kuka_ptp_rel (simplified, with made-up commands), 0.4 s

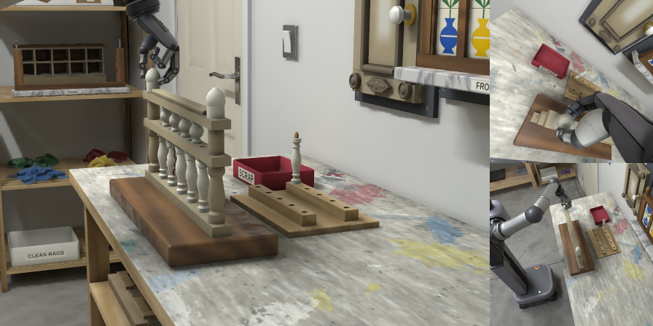R joints 114 15 76 83 95 87 -88, 516 40 239, -28 13 -95, 85 -43 -31, 22, tips 14 22 104, 20 56 105, 5 57 105, -9 36 47. Torso joints 827. Base. Camera 166 -1393 364, 34 92 -20, 94 -35 0

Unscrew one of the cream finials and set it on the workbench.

PTP_REL {A1 -5.45, A2 3.49, A3 6.32, A4 -1.85, A5 4.52, A6 -7.51, A7 -52.67}
GRIP(6.9)
SET_thumb({thumb_x -1.4, thumb_y 0.4, thumb_z -0.2})
